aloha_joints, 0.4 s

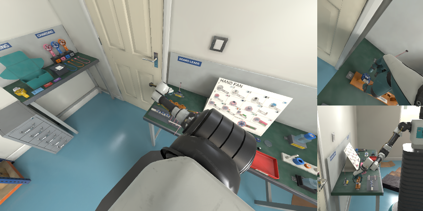R joints 9 32 76 -4 -75 75, 413 -566 861, 0 0 -100, 24 -97 0, 22, tips 15 21 124, 15 73 125, 6 44 74, -10 40 66, -22 39 60. Torso joints 444. Base. Head -48 52. Camera 42 -62 1540, 41 -45 -79, -74 -67 0
[0.150, 0.565, 1.325, -0.070, -1.303, 1.308, 0.23, 0.015, 0.021, 0.124, 0.015, 0.073, 0.125, 0.006, 0.044, 0.074, -0.010, 0.040, 0.066, -0.022, 0.039, 0.060, 0.444, 0.000, 0.000, 0.000, -0.838, 0.908]

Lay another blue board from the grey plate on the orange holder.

[0.092, 0.470, 1.496, -0.162, -1.468, 1.380, 0.24, 0.015, 0.021, 0.124, 0.015, 0.073, 0.125, 0.006, 0.043, 0.074, -0.010, 0.040, 0.065, -0.022, 0.039, 0.060, 0.444, 0.000, 0.000, 0.000, -0.837, 0.908]
